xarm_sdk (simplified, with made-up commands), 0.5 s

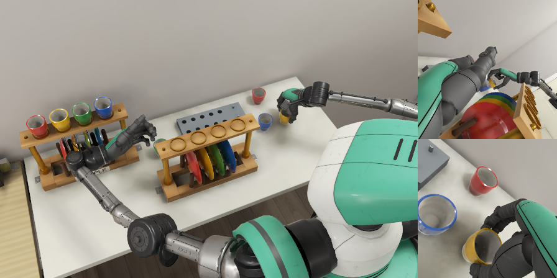R 577 -192 886, 0 0 -100, 100 0 0, 44, tips 15 15 124, 23 74 125, 6 73 125, -10 40 61, -21 39 56. L 536 302 1015, -55 -83 0, -83 55 0, 0, tips 64 -95 80, 23 -80 105, 5 -84 111, -13 -78 106, -32 -69 91. Base. Camera -158 435 1946, 55 -25 -80, -39 -92 2
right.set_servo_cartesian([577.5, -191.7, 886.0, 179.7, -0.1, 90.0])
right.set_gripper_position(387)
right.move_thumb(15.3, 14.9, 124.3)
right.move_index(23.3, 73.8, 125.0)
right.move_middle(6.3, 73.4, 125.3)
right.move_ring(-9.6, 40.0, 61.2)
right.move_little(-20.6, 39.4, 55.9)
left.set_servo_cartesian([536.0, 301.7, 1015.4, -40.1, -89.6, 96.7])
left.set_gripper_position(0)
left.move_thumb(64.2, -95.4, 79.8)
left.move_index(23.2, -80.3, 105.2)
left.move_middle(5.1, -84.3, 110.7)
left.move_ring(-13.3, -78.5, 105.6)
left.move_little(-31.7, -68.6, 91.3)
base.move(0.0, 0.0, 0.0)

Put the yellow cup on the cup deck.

right.set_servo_cartesian([586.3, -155.9, 947.9, 179.9, -0.1, 91.8])
right.set_gripper_position(250)
right.move_thumb(15.8, 23.7, 123.4)
right.move_index(22.9, 70.5, 124.9)
right.move_middle(6.3, 69.3, 124.0)
right.move_ring(-9.6, 40.5, 57.9)
right.move_little(-21.0, 40.4, 52.9)
left.set_servo_cartesian([535.9, 301.7, 1015.4, -41.9, -89.6, 98.5])
left.move_thumb(64.0, -95.0, 79.5)
left.move_index(23.1, -80.3, 105.1)
left.move_middle(5.0, -83.8, 110.9)
left.move_ring(-12.8, -77.9, 105.6)
left.move_little(-31.7, -68.7, 91.4)
